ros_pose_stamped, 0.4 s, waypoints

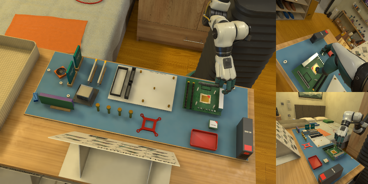R 463 -243 146, 0 0 -100, 97 25 0, 55, tips 15 12 124, 24 80 126, 6 83 125, -10 40 67, -22 39 60. Base. Camera 1170 -627 1113, -55 3 -83, -2 100 5
pose: {position: {x: 0.4626, y: -0.2428, z: 0.1464}, orientation: {x: -0.613, y: -0.790, z: 0.002, w: 0.001}}
gripper: {position: 0.0546}
thumb: {thumb_x: 0.0152, thumb_y: 0.0117, thumb_z: 0.1244}
index: {index_x: 0.0238, index_y: 0.0800, index_z: 0.1257}
middle: {middle_x: 0.0061, middle_y: 0.0827, middle_z: 0.1254}
ring: {ring_x: -0.0101, ring_y: 0.0399, ring_z: 0.0665}
little: {little_x: -0.0216, little_y: 0.0388, little_z: 0.0599}
base: {forward: 0.0000, left: 0.0000, turn_left: 0.000}

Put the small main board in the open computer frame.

pose: {position: {x: 0.4631, y: -0.2363, z: 0.1374}, orientation: {x: -0.484, y: -0.875, z: -0.002, w: 0.001}}
gripper: {position: 0.0385}
thumb: {thumb_x: 0.0152, thumb_y: 0.0221, thumb_z: 0.1239}
index: {index_x: 0.0233, index_y: 0.0717, index_z: 0.1252}
middle: {middle_x: 0.0060, middle_y: 0.0731, middle_z: 0.1249}
ring: {ring_x: -0.0102, ring_y: 0.0401, ring_z: 0.0666}
little: {little_x: -0.0211, little_y: 0.0386, little_z: 0.0601}
